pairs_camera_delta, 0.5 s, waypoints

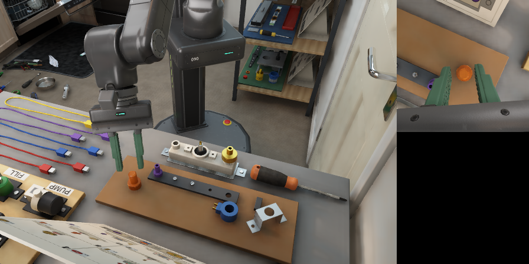R -137 62 592, 7 96 28, -99 11 -11, 30. Camera 527, 0 -74 -67

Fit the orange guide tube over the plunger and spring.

position x=+0 y=+28 z=+25
